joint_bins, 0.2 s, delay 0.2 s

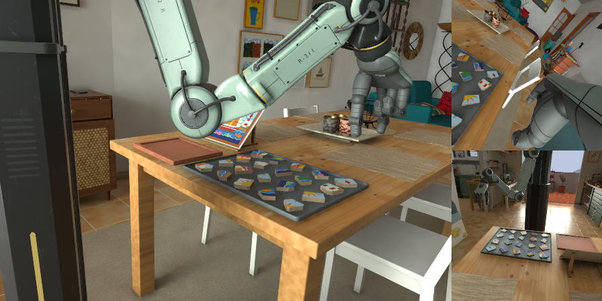R joints 32 12 121 26 -104 -33, 518 -165 243, 0 -1 -100, 97 23 0, 47, tips 20 9 149, 20 98 150, 7 52 90, -13 48 80. Torso joints 698. Base. Camera -23 -691 371, 36 89 -27, 93 -36 5

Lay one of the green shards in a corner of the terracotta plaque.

103 121 126 122 140 132 92 128 129 128 128 130 128 128 128 128 128 128 128 128 128 128 128
